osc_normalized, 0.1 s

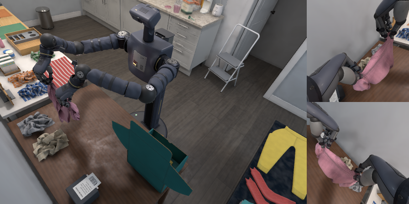R 657 -151 353, -5 13 -99, 93 36 0, 0, tips 15 39 124, 22 51 126, 8 52 126, -13 47 121, -28 49 109. L 652 18 333, -5 -13 -99, -95 32 1, 0, tips 15 -36 125, 22 -49 125, 3 -47 126, -13 -47 121, -28 -49 109. Base. Camera 877 757 1057, -56 -43 -71, -69 72 11

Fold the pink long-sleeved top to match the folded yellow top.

[0.000, 0.002, -0.029, 0.000, 0.000, 0.000, 1.00, 0.000, 0.000, 0.000, 0.000, 0.000, 0.000, 0.000, 0.000, 0.000, 0.000, 0.000, 0.000, 0.000, 0.000, 0.000, 0.002, -0.002, -0.032, 0.000, 0.000, 0.000, 1.00, 0.000, 0.000, 0.000, 0.000, 0.000, 0.000, 0.000, 0.000, 0.000, 0.000, 0.000, 0.000, 0.000, 0.000, 0.000, 0.000, 0.000, 0.000]
